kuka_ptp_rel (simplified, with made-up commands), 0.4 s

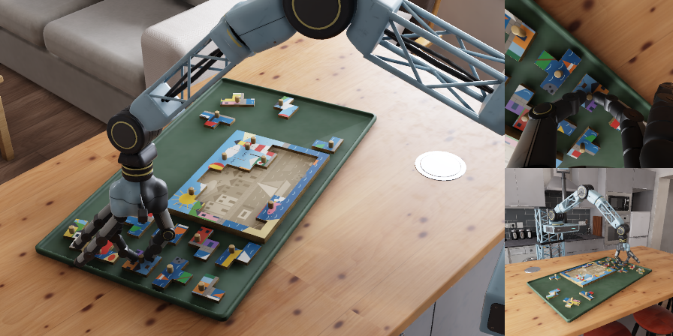R joints 0 61 9 75 2 45 -32, 858 118 39, -3 15 -99, 82 56 6, 10, tips 0 -16 175, 30 120 161, 0 17 178, -30 124 157. Torso joints 725. Base. Camera 73 1161 1160, 37 -73 -58, -90 -44 -3

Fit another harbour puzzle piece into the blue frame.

PTP_REL {A1 -0.01, A2 -2.07, A3 -0.28, A4 0.85, A5 0.42, A6 1.09, A7 1.35}
GRIP(4.8)
SET_index({index_x 0.0, index_y -3.2, index_z 2.9})
SET_ring({ring_x 0.0, ring_y -2.1, ring_z 1.9})
